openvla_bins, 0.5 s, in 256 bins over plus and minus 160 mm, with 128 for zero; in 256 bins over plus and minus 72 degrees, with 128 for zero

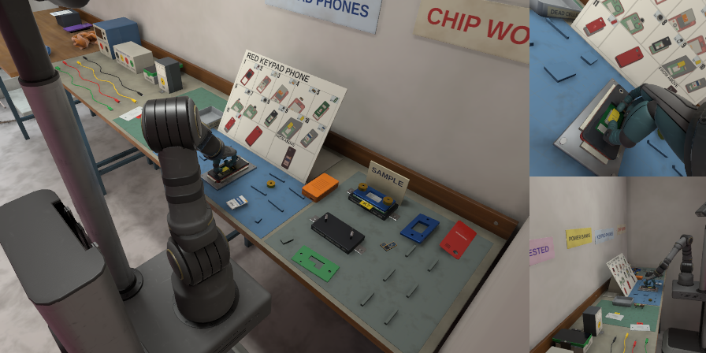R -121 -20 1109, -8 73 68, 72 -43 55, 11, tips 14 22 91, 14 55 92, 5 37 58. Base. Camera 704, 1 -78 -63

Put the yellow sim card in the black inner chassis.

128 128 128 128 128 128 45 128 126 128 128 132 129 128 128 128 128 128 128
